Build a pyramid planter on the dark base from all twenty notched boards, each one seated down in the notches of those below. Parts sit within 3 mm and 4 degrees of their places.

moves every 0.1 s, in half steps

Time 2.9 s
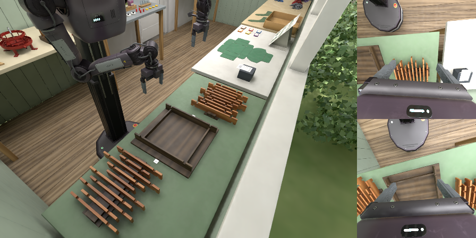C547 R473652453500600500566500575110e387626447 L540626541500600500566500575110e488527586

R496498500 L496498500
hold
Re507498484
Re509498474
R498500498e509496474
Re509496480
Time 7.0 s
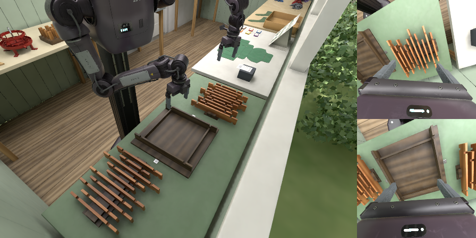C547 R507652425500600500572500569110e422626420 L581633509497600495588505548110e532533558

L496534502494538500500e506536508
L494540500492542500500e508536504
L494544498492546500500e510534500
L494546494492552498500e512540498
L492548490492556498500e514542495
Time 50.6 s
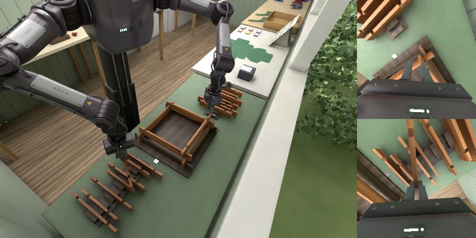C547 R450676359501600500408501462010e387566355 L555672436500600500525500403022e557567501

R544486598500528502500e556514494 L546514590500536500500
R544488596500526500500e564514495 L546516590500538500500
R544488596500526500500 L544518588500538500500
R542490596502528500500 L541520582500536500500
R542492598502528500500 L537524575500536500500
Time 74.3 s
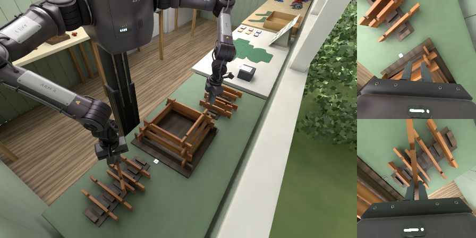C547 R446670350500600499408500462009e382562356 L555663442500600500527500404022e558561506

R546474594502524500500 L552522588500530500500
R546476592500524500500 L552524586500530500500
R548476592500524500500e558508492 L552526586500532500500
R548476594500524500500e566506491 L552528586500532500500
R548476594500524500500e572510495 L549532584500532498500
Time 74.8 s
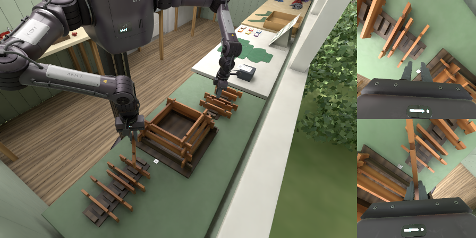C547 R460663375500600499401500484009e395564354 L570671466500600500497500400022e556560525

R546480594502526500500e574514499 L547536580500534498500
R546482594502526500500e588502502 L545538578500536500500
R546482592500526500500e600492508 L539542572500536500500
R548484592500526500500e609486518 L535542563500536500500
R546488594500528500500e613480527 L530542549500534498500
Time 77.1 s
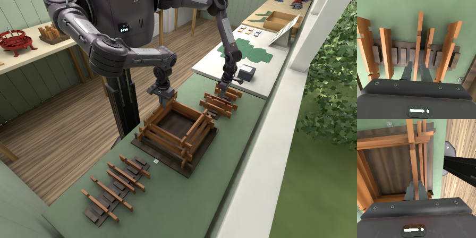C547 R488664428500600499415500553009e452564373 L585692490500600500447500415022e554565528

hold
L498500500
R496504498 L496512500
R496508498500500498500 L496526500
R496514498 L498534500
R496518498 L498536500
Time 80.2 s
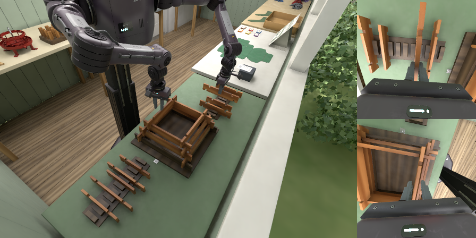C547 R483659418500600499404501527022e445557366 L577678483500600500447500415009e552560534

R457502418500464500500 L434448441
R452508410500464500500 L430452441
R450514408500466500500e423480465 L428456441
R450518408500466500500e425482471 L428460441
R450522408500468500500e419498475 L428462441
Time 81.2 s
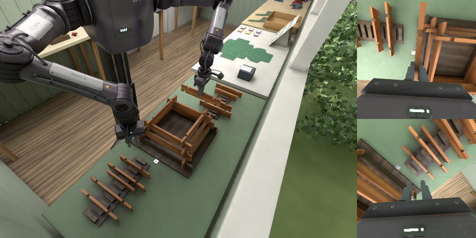C547 R457670367500600500406500467022e400557353 L538657448500600500447501415009e558557514

R452532410498470498500e452518506 L425480437
R454534412500470498500e460518506 L427486439
R452536412500468500500e472518505 L438498448
R454536414498466500500e482522505 L455512466
R459538420498464500500e498516502 L475516481498500502500
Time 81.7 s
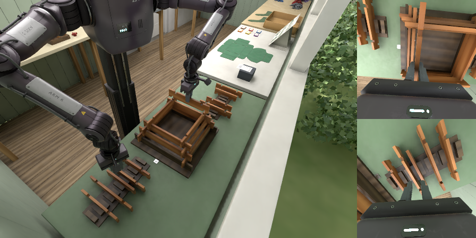C547 R444681341500600500420500440022e389562354 L521657434500600501447501415009e557559493

R463538427500464500500e508518502
R470534439500462500500e512524502 L500502504
R474532455498464500500
R483528469498468500500
R489524482498476500500
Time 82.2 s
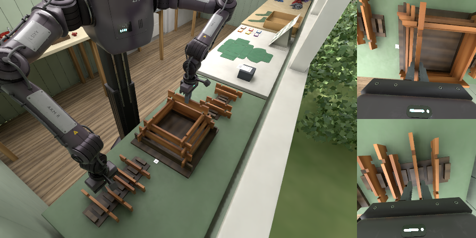C547 R437690327500600500444500417022e391566354 L521658434500600500447500415009e557560492

R496516494500486500500 L500498502
R500506500
hold
hold
hold
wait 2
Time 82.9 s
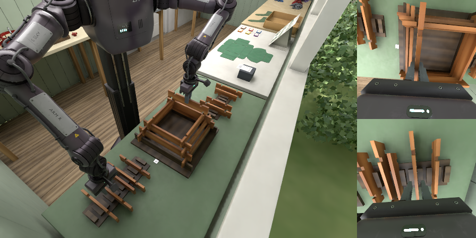C547 R436692327500600500447500415022e393568354 L521658434500600500447500415009e557560492

R502496506 L502500504
hold
hold
hold
R498514504 L500504504
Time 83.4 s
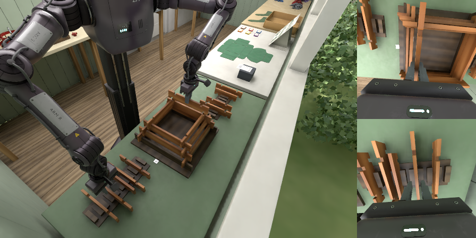C547 R437692327500600500447500415022e393567354 L521658434499600500447500415009e557560492

R498530504 L500510504500500498500
R498538504 L500516504
R502536502 L500518502
R500528502 L500516502
R500518502498500500478 L500514504
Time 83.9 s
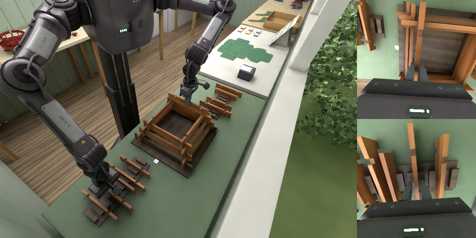C547 R436702327500600500447500415022e397573355 L522663434500600500447500415009e557562491

R500508504 L500514504
L498512502
L498510502
L500510502
hold
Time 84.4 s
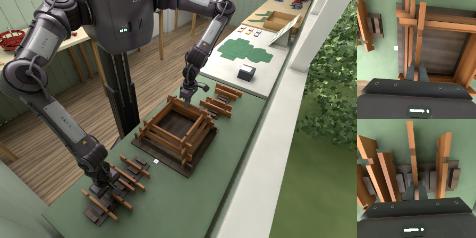C547 R437703327500600500447500415009e398574356 L521666434500600500447500415009e556564491

L500502504
hold
hold
L500502504500500500513
hold
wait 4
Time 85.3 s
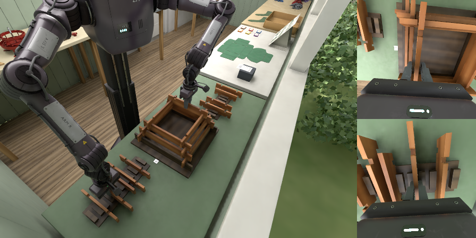C547 R437703327500600500447500415009e398574356 L522666434500600500447500415022e556564491

R498486502 L498488502
R498466502 L500468502
R500440504 L508452510
R502414506 L525446523
R515408523 L546464538
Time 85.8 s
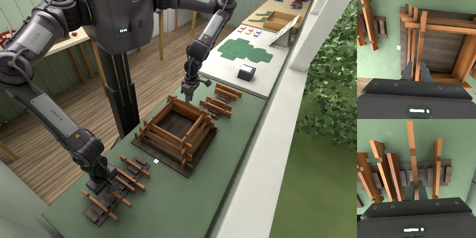C547 R437691327500600499447500415009e391567354 L524657436500600500447500415022e557560495

R536420547 L564498549
R553436564e510474496 L576526555e503496564
R563446572e522482495 L578538555
R565452573e528488495 L574542553
R563456574e536492495 L568546553
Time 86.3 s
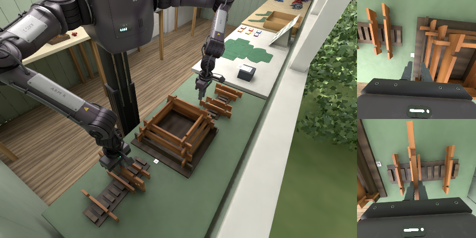C547 R451673344500600499447499415009e391560353 L544663450500600500447500415022e558558513

R561458576e546488494 L566548551
R563460578 L566550549
R565464577 L566552549
R565466577 L564554547
R565466577 L560558544
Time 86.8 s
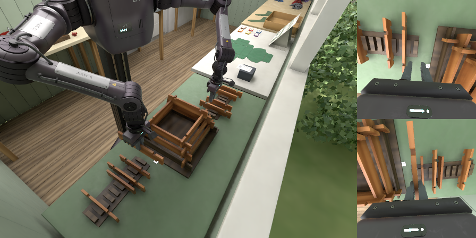C547 R469663364500600499447499415009e405558353 L563678463500600500447500415022e556562521

R565468577 L554562540
R565472577 L541556532
R565476577e583496519 L525546519
R565482577 L508528508
R563488576 L500510502
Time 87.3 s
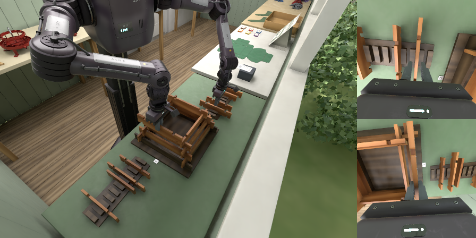C547 R488656386500600499447499415009e427557357 L573692470500600500446500416022e556568519

R551498566
R534512545
R519516525
R504508508502500498500
R498500500
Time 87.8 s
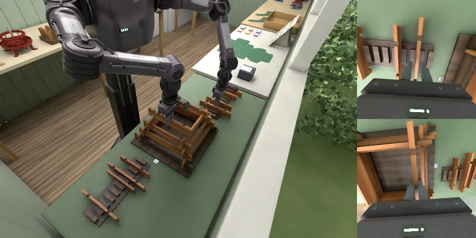C547 R498658397500600500447500415009e439561362 L573692470500600500447500415022e556568519

hold
hold
hold
hold
R496500498 L496498500
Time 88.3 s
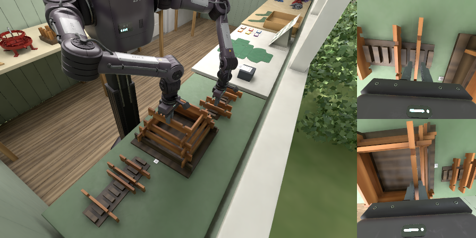C547 R498658397500600500447500415009e439561362 L573692470500600500447500415022e556568519

R494500496
hold
hold
hold
R498504500 L498514500
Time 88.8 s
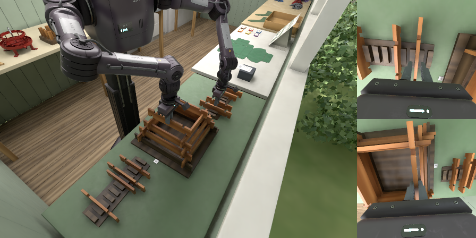C547 R497658396500600500447500415009e438561362 L573692470500600500447500415022e556568519

R496510500 L498530500
R496514500 L496536500
R496516498 L496536500e499520472
R496516500 L496528500
R498516500 L498518500500500500478
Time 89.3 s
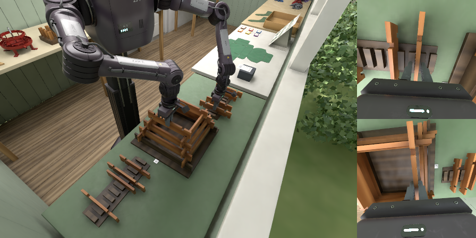C547 R497662396500600500447500415009e438563363 L573702470500600500447500415022e555573514

R498514500
R496512502
R496510502
R498510500
hold
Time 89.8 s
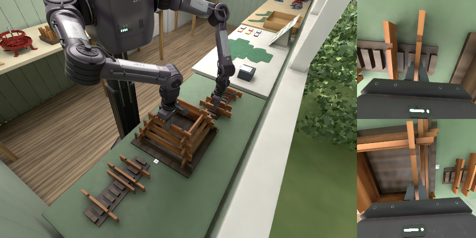C547 R497666396500600500447500415009e439565363 L573703470500600500447500415009e555574513

hold
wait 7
R496500500500500500513
hold
hold
hold
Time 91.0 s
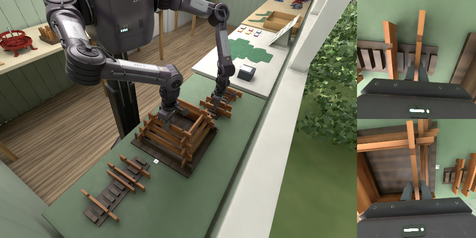C547 R497666396500600500447500415022e439565363 L573703470500600500447500415009e555574513

hold
hold
R496488500 L496486500
R496466500 L496466500
R488450490 L496440500
R469448473 L498416500
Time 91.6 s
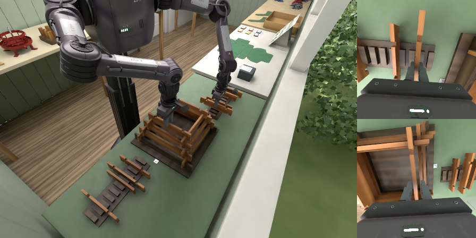C547 R496658394500600500447500415022e437562362 L573693470500600500447500415009e556569517

R450468452e447472472 L494402496500492500500
R435500437e433484471 L488398488500478500500
R429524431 L483402479500468500500
R429536431 L477412471502466500500
R431542431 L472420463502464500500
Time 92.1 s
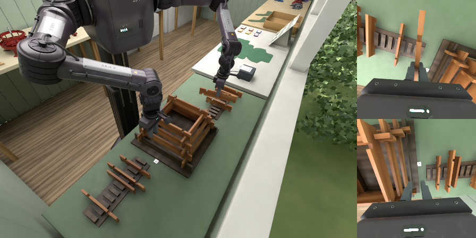C547 R478662377500600500447500415022e418559354 L569667465500600500469500405009e555559527

R431544435 L466428455500464500500e507480480
R433546435 L460436448500464502500
R433550435 L456444440500464502500
R435552437 L451454434500464500500
R437554438e464510501 L447460430500464500500
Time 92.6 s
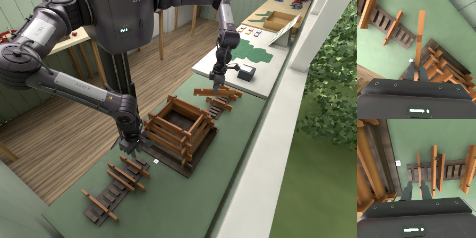C547 R461676359500600500447500415022e402563353 L557652448500600500503500400009e557556519

R440558442e474514503 L447466428500464500500
R444562444e482522505 L447474426500464500500
R454558458e492524504 L445480428500464502500e501486414
R471548475e504522504 L445484428500464502500e494474412
R488530488e510516502 L449488430500464500500e492476408
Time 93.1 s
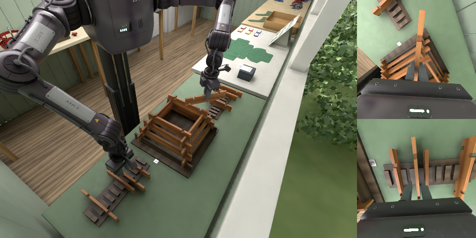C547 R449691347500600501447500415022e397568354 L543646428500600500537500407009e558552498

R496512498e510506500 L451494434500464500500e486480410
L453500438498464500500e481486421
L456504442498464500500
L460506448498464500500
L466510455500464500500
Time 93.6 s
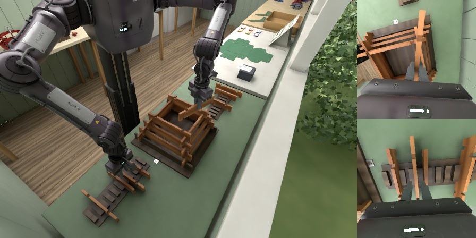C547 R449692347500600500447500415022e398568354 L530647411500600500566500425009e553550478

Re504502500 L472514463500464500500e478504449
L477516471498466500500e478500459
L485514481498470500500e485510473
L492512492500478500500e491514482
L498508500500486500500
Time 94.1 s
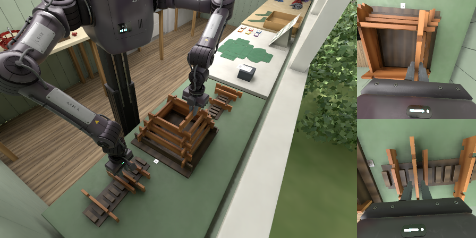C547 R449692347500600500447500415022e397568354 L526651404500600500584500446009e549552469

L500506504
hold
hold
hold
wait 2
R502496504 L502498506
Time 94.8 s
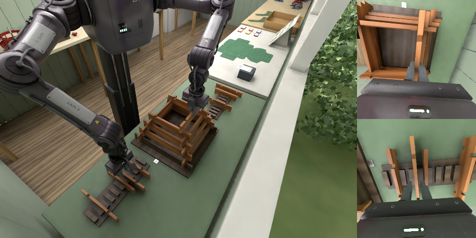C547 R449692347500600500447500415022e398568354 L526652404500600500585500447009e549553469

hold
hold
hold
R498514504 L500504504
R498530504 L500510504
